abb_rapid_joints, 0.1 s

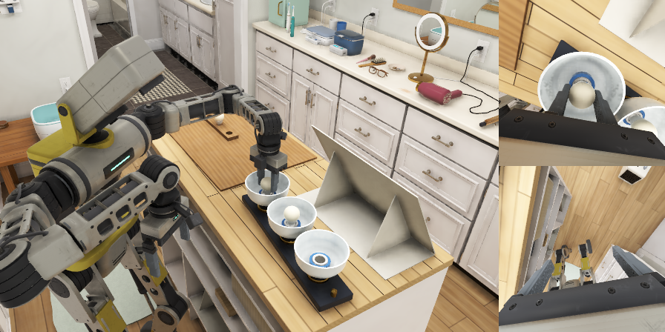R joints 110 46 -86 116 -69 100 -108, 360 -161 211, 0 0 -100, 0 -100 0, 110. L joints 86 63 -77 110 -89 99 -65, 413 284 115, 0 0 -100, 93 -37 0, 43. Torso joints 430. Base. Camera 789 -708 881, -34 76 -55, 92 40 0
T_ROB_R: MoveAbsJ [110.2,46.4,-85.9,116.1,-69.0,100.3,-107.8], vmax, fine, tool0;
T_ROB_R: g_MoveTo 110.0;
T_ROB_L: MoveAbsJ [85.8,62.9,-77.2,109.6,-88.6,99.0,-65.2], vmax, fine, tool0;
T_ROB_L: g_MoveTo 42.7;
Set_torso [430.1];
Set_base [0.0,0.0,0.0];

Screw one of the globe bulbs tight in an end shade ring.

T_ROB_R: MoveAbsJ [110.2,46.3,-86.0,116.1,-69.1,100.2,-107.8], vmax, fine, tool0;
T_ROB_L: MoveAbsJ [87.3,63.0,-79.2,109.2,-88.1,98.2,-91.1], vmax, fine, tool0;
T_ROB_L: g_MoveTo 31.7;
